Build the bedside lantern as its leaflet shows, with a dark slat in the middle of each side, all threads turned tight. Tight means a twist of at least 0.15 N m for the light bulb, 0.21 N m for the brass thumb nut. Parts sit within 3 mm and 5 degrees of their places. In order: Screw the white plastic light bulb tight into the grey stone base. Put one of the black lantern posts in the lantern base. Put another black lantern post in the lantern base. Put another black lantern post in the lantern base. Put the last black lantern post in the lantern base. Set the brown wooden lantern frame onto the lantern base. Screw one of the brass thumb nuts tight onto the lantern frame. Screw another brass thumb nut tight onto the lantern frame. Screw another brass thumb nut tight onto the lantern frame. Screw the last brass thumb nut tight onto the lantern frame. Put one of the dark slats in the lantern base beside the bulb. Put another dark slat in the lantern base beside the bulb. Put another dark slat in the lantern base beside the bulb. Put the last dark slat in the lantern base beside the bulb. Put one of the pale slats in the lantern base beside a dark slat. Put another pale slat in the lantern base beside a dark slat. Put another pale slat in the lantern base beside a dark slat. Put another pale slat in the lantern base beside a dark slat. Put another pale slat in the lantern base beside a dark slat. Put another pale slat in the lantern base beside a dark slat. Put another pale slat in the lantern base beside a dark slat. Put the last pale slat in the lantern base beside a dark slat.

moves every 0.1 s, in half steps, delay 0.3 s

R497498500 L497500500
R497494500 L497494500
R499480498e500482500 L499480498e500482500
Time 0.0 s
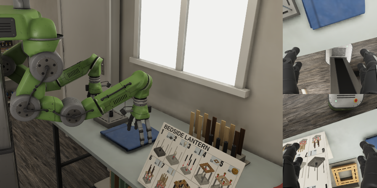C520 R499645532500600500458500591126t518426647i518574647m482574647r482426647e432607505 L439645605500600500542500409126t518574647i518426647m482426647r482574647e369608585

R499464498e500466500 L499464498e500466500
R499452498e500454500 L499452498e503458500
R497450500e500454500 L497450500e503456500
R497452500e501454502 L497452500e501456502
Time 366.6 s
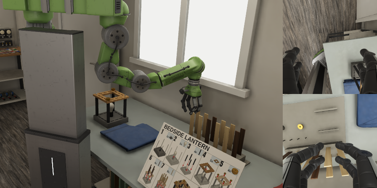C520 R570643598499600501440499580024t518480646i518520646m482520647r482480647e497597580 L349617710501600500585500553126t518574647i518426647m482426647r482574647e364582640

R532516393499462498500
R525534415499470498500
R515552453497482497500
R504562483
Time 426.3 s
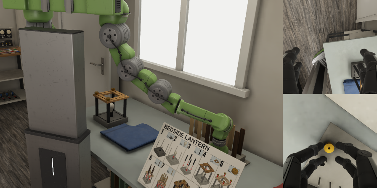C520 R590691530500600500404499528024t518480647i518520647m482520646r482480647e522600553 L349617710500600500585500553126t518574647i518426647m482426647r482574647e364582640

Rt500505500i500495500m500495500r500505500
R499498498t500505500i500495500m500495500r500505500
Rt500505500i500495500m500495500r500505500
Rt500505500i500494500m500495500r500505500
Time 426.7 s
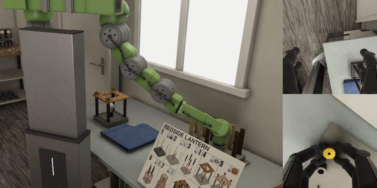C520 R590696530500600500404500528016t518484647i518516647m482516647r482484647e524599552 L349617710500600500585500553126t518574647i518426647m482426647r482574647e364582640

Rt500505500i500494500m500495500r500505500
Rt500505500i500494500m500495500r500506500
Rt500502499i500496498m500496498r500504498
Rt500504498i500492496m500492496r500509496
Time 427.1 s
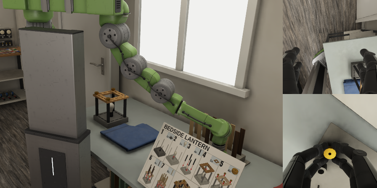C520 R590696530500600500404500528005t518490647i518511647m482511647r482489647e524599552 L349617710500600500585500553126t518574647i518426647m482426647r482574647e364582640

Rt500507496i500488493m500488494r500513493
R499494498t500508496
R499472498t500508496i500488494m500489495r500511495
R499444498m500489495r500511495
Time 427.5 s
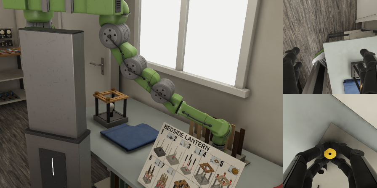C520 R590696530500600500404500528000t518493646i518507646m482507646r482492646e524599552 L349617710500600500585500553126t518574647i518426647m482426647r482574647e364582640

R497412500
R496388498
R496374498
R499368498
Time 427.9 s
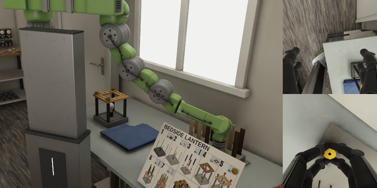C520 R590690530500600500404500528000t519494646i518506645m482506645r482494645e521600553 L349617710500600500585500553126t518574647i518426647m482426647r482574647e364582640

R500368500
R495374507500496503500
R483402541500478503500
R467436581501458502500
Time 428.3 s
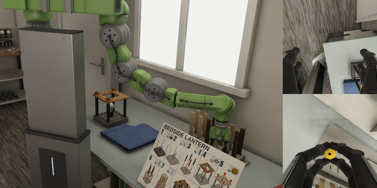C520 R590664530501600500404501528000t519494646i518506645m482506645r482494645e516598555 L349617710500600500585500553126t518574647i518426647m482426647r482574647e364582640

R456468609501446502500
R454488621500442503500
R454498624500438503500
R454500624501436502500
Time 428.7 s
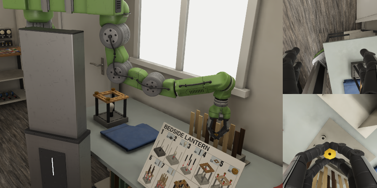C520 R587643539501600500401501513000t519494646i518506645m482506645r482494645e512593559 L349617710500600500585500553126t518574647i518426647m482426647r482574647e364582640

R456500624501434502500
R461500623501432502500
R465500625501428502500e476490534 Le500502500
R466502626501426502500
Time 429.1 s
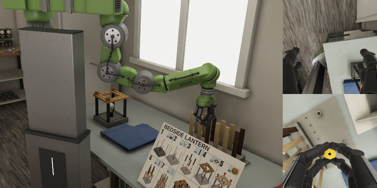C520 R577642566501600499405501468000t519494646i518506645m482506645r482494645e501595570 L349617710500600500585500553126t518574647i518426647m482426647r482574647e364582640

R462500628501424502500
R461500626501422502500
R452500623501422502500
R444498619503422500500
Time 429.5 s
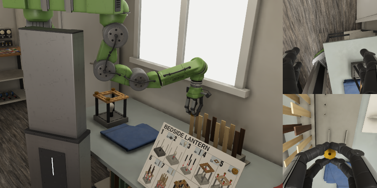C520 R569642593501600499434500425000t519494646i518506645m482506645r482494645e495594578 L349617710500600500585500553126t518574647i518426647m482426647r482574647e364582640

R433498613503422500500
R426498608501424502500
R420498603501424502500
R414498600501422502500
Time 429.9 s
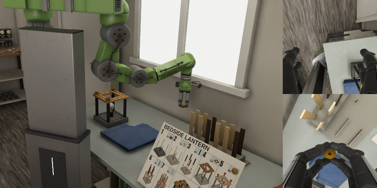C520 R560642621501600499487499401000t519494646i518506645m482506645r482494645e492592585 L349617710500600500585500553126t518574647i518426647m482426647r482574647e364582640

R408500592501422502500
R401500585501422502500
R395500577501422502500
R390498571501424502500e473504521
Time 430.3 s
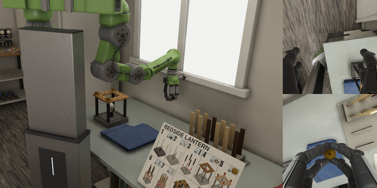C520 R543641644501600499543499410000t519494646i518506645m482506645r482494645e488590591 L349617710500600500585500553126t518574647i518426647m482426647r482574647e364582640

R385498562501424502500
R381498555503422503500
R377500544503422503500
R374500537501424502500
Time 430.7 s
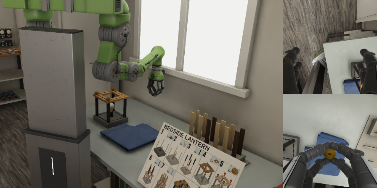C520 R520641661501600499586499448000t519494646i518506645m482506645r482494645e482590595 L349617710500600500585500553126t518574647i518426647m482426647r482574647e364582640

R380498532501428502500
R393502526501436502500
R429514516500456503500
R464524507500478503500
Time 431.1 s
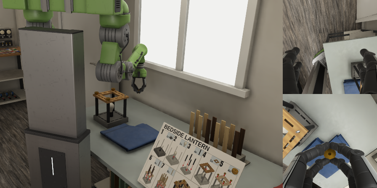C520 R491641673501600500599499510000t519494646i518506645m482506645r482494645e473589598 L349617710500600500585500553126t518574647i518426647m482426647r482574647e364582640

R489520502501492502500
hold
R502500496
R502498496500500500500
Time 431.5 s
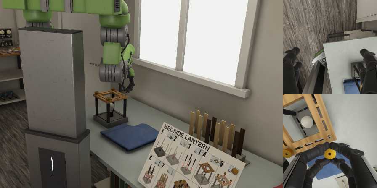C520 R477644676500600500593500537000t519494646i518506645m482506645r482494645e471589600 L348617710501600500585500553126t518574647i518426647m482426647r482574647e364582640

hold
hold
hold
hold
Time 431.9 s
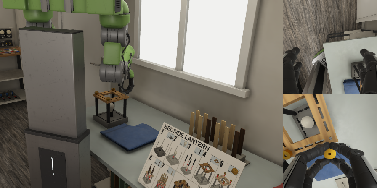C520 R477645676500600500593500538000t519494646i518506645m482506645r482494645e470590600 L349617710501600500585500553126t518574647i518426647m482426647r482574647e364582640

R503500497
R505500496
hold
hold
hold
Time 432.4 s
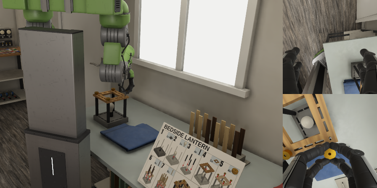C520 R478645677500600500593500538000t519494646i518506645m482506645r482494645e471590600 L348617710501600500585500553126t518574647i518426647m482426647r482574647e364582640

R496502511500496500500e500510516
R493504522500492500500e499508527
R491506526500490500500e499502527
R491508521500492500500e498500523
R495510510e500502513
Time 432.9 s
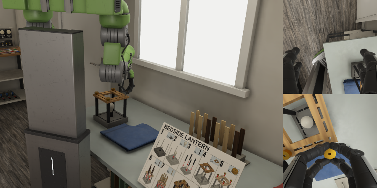C520 R477645678500600500592500539000t519494646i518506645m482506645r482494645e470591602 L348617710501600500585500553126t518574647i518426647m482426647r482574647e364582640

R498508501501498502500e501502504
R500504497
R502502496
hold
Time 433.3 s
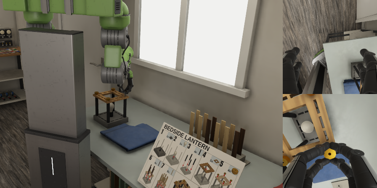C520 R476647682500600499590500543000t519494646i518506645m482506645r482494645e470591605 L348617711501600500585500553126t518574647i518426647m482426647r482574647e364582640

hold
R502500499
R503502497
R503502497
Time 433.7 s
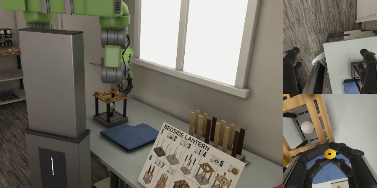C520 R476648682500600500590500544000t519494646i518506645m482506645r482494645e470591605 L348617710501600500585500553126t518574647i518426647m482426647r482574647e364582640

R503504497
R502504496
R500504497
R502502499
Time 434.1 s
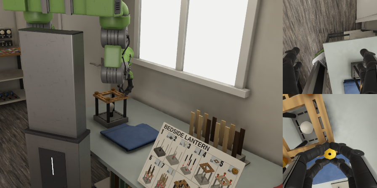C520 R476649683500600500590500544000t519494646i518506645m482506645r482494645e470591605 L348617710501600500585500553126t518574647i518426647m482426647r482574647e364582640

hold
hold
hold
R502502496
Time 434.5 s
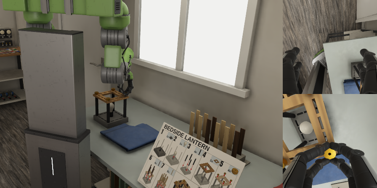C520 R476650683500600500590500544000t519494646i518506645m482506645r482494645e470592605 L348617710501600500585500553126t518574647i518426647m482426647r482574647e364582640

R500504497
R500504497
R502504499502508499500
R503502497500546500500
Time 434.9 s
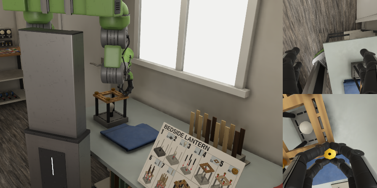C520 R476650682500600500590500544000t519494646i518506645m482506645r482494645e470592605 L348617710501600500585500553126t518574647i518426647m482426647r482574647e364582640

R503500497500586500500i500489495
R502500499500606500500
R502500499500610500500
R502500499500610500500
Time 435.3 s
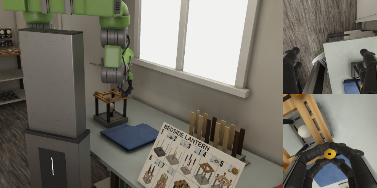C520 R476651682500600500598500522000t519494646i518506645m482506645r482494645e470593605 L348617710501600500585500553126t518574647i518426647m482426647r482574647e364582640

R503500497500610500500
R502500499500610500500
R502500499500610500500
R502500499500610500500
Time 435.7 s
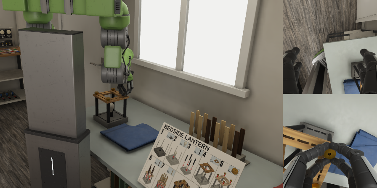C520 R476651682500600500583500444000t519494646i518506645m482506645r482494645e470597606 L348617710501600500585500553126t518574647i518426647m482426647r482574647e364582640

R503500497500610500500
R503500497500610500500
R503500500500610500500
R503500497500610500500
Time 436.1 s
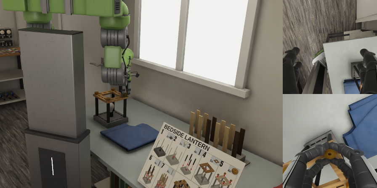C520 R476651682500600500514500401000t519494646i518506645m482506645r482494645e470600606 L348617710501600500585500553126t518574647i518426647m482426647r482574647e364582640

R503500497500610500500
R504502499500610500500
R503500497500610500500
R503500497500610500500
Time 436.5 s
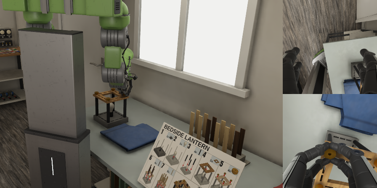C520 R476651682500600500429500429000t519494646i518506645m482506645r482495645e470605607 L348617710501600500585500553126t518574647i518426647m482426647r482574647e364582640

R503502497500610500500
R503500497500610500500
R503500497500610500500
R503500497500610500500
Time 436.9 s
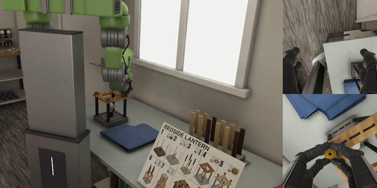C520 R476651682500600500400500504000t519494646i518506645m482506645r482495645e470608608 L348617710501600500585500553126t518574647i518426647m482426647r482574647e364582640

R503500497500610500500
R503502497501610502500
R503500497501610502500
R503500497500610500500
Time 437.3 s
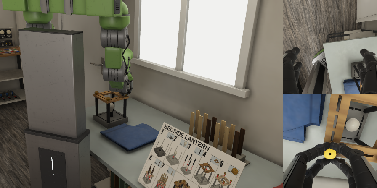C520 R476651682500600500428500569000t519494646i518506645m482506645r482495645e470610608 L348617710501600500585500553126t518574647i518426647m482426647r482574647e364582640

R503502497500610500500
R503500497500610500500
R503500497500602500500
R503500497500564500500
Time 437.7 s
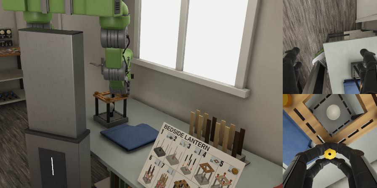C520 R476651682500600500502500600000t519494646i518506645m482506645r482495645e471613609 L348617710501600500585500553126t518574647i518426647m482426647r482574647e364582640

hold
hold
R503500497500500500500
hold
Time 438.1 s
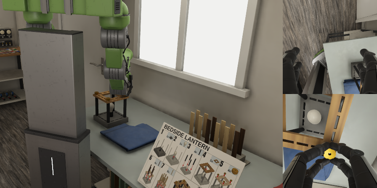C520 R476651682500600500558500582000t519494646i518505645m482506645r482495645e471614610 L348617710501600500585500553126t518574647i518426647m482426647r482574647e364582640

Rt499505498i500492497m500492497r500507497
R503502497500498500500t500501500i500499500m500499500r500501500
R503502497500496500500t500496501i500505501m500505501r500495501
R503500497500500500500t500490501i500511501m500510501r500489501
R502500496501504502500t499488500i500513501m500510501r500487501
R500498497501502502500i500513501r500489501
R499498496500488500500t500497500i500506500m500504500r500495500
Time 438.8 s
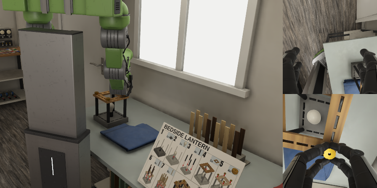C520 R476651683500600500557500582000t519492646i518506646m482508646r482493646e471614610 L348617710501600500585500553126t518574647i518426647m482426647r482574647e364582640

R499496496500450500500i500501500r500499500
R499498496500412500500r500501500
R500498497500394500500i500498500
R502498499500390500500
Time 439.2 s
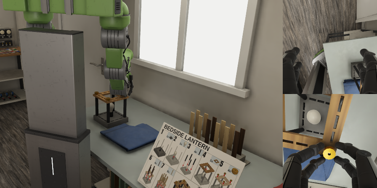C520 R476651682500600500555500583023t518481646i518520647m482517647r482481647e471614610 L349617710501600500585500553126t518574647i518426647m482426647r482574647e364582640

R502500499500392500500
R500500497500392500500
R502498496500390500500
R502498496500392500500
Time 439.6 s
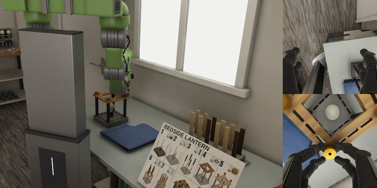C520 R476651682500600500476500597021t519482647i518518647m482518647r482482647e471612609 L348617710501600500585500553126t518574647i518426647m482426647r482574647e364582640

R500498497500392500500
R500498497500390500500
R500500497500390500500
R502500499500392500500
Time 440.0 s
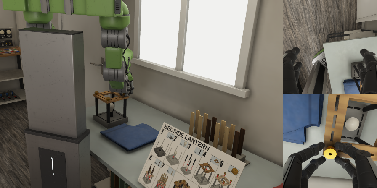C520 R476651682500600500413500549020t519482647i518518647m482518647r482482647e470610608 L348617710501600500585500553126t518574647i518426647m482426647r482574647e364582640

R502498499500392500500
R503498497501392502500
R502498496501392502500
R500498497502390499500
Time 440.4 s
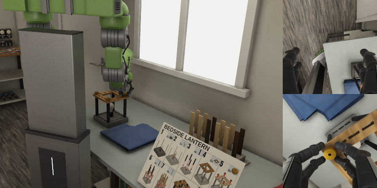C520 R476651682500600500405500469020t519482647i518518647m482518647r482482647e470607608 L348617710501600500585500553126t518574647i518426647m482426647r482574647e364582640

R500500497502390499500
R500498497500392500500
R500498497500392500500
R502498499500392500500
